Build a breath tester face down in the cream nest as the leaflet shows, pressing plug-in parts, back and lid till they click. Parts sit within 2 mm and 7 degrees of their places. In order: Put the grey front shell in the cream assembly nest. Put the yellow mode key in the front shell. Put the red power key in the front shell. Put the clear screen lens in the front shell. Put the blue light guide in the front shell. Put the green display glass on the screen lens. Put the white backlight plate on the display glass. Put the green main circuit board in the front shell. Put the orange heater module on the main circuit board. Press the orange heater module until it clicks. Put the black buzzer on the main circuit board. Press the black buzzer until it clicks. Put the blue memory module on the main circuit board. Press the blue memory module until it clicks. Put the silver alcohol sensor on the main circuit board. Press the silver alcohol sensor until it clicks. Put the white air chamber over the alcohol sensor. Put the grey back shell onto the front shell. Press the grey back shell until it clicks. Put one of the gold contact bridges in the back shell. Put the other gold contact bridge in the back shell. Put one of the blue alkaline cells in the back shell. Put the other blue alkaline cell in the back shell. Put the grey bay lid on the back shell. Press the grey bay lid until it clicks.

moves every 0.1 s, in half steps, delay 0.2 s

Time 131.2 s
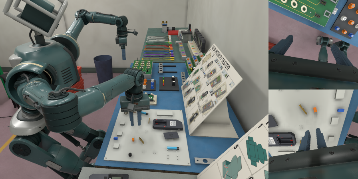C529 R493635409500600500401500488018e449573348 L477612556499600500507500400110e410553591

R494514463497496500500e477500486
R497516480e486498491
R499510493e497506497
R500502497e499502499
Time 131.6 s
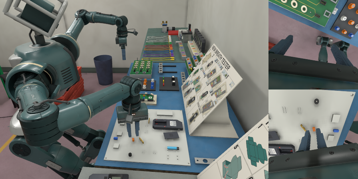C529 R491637397500600500401500483018e440575342 L477612556499600500507500400110e410553591

hold
hold
hold
hold
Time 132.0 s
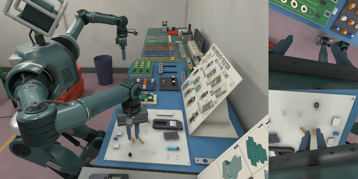C529 R491638396500600500402500483018e440575341 L477612556499600500507500400110e410553591

R499512510500502500500
R497522517500504500500
R499520513
R500514506
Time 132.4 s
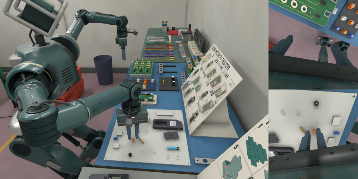C529 R491640397500600500401500484018e440576341 L477612556499600500507500400110e410553591

R500510500
R500508500
hold
hold
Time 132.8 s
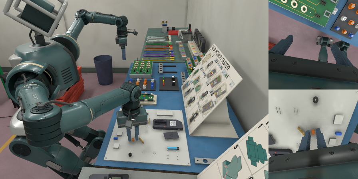C529 R491643398500600500401500484018e442576342 L477612556499600500507500400110e410553591

hold
R500500500500500500490
hold
hold
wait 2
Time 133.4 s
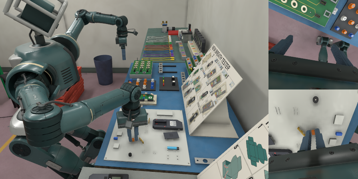C529 R491643398500600500401500484009e442577342 L477612556499600500507500400110e410553591

hold
R500482500
R501466504
R506464534500504500500
R513468566500508500500
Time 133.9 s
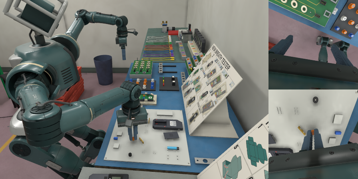C529 R491641399500600500401500485008e442576342 L477612556499600500507500400110e410553591

R517474593500510500500
R517482608500510500500e573474571
R518490615500510500500e573474582
R521492617500510500500
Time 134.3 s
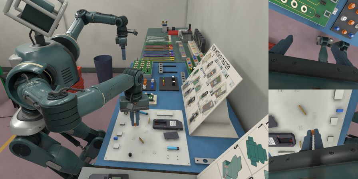C529 R494634414500600499400500490008e451572349 L477612556499600500507500400110e410553591

R521496617500510500500
R521498617503510500500
R521500617501510499500
R520500616501510499500
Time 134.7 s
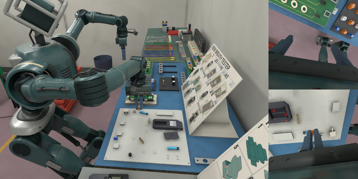C529 R498633441499600499400499498008e466568369 L477612556499600500507500400110e410553591

R517502608501510499500e528498602
R515504595500508500500e518500592
R517504579500508500500e511504579
R513508564501506499500
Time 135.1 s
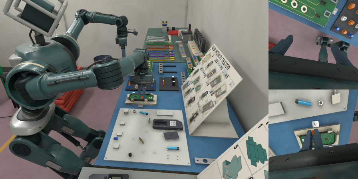C529 R502633465499600499400499506008e475568392 L477612556499600500507500400110e410553591

R508512545501504499500
R506516528501504499500
R503512511
R501506501
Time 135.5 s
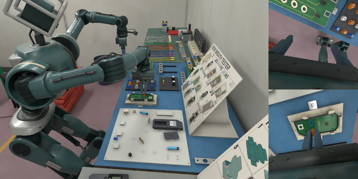C529 R504635478499600500401499510008e477570407 L477612556499600500507500400110e410553591

R500504500
hold
hold
hold
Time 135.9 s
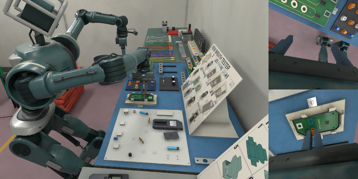C529 R504637479500600500401500511008e477571409 L477612556499600500507500400110e410553591

R501502499
R501506496
R500508497
R500506500
R500504500
R500504500
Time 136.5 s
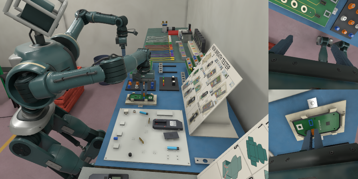C529 R504638478500600500401500511008e477571409 L477612556499600500507500400110e410553591

hold
hold
hold
R500500500499500501506
